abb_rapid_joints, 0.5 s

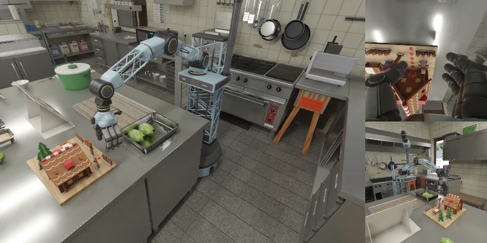R joints -8 61 -8 51 9 59 -90, 1005 81 157, 17 3 -99, -1 100 3, 92, tips 0 -59 176, 30 56 178, 0 57 178, -30 57 178. Torso joints 569. Base. Camera 1345 827 794, -66 -49 -57, -62 79 3
MoveAbsJ [-7.9,61.4,-8.0,50.7,9.3,58.6,-90.2], vmax, fine, tool0;
g_MoveTo 92.4;
Set_thumb [0.0,-58.6,176.2];
Set_index [30.3,56.4,178.4];
Set_middle [0.0,57.1,178.4];
Set_ring [-30.3,56.5,177.8];
Set_torso [568.7];
Set_base [0.0,0.0,0.0];

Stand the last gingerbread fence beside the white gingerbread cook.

MoveAbsJ [-8.4,52.3,-7.8,60.5,8.4,58.0,-90.4], vmax, fine, tool0;
g_MoveTo 74.4;
Set_thumb [0.0,-49.9,176.2];
Set_index [30.3,48.3,178.4];
Set_middle [0.0,49.3,178.4];
Set_ring [-30.3,47.8,178.4];
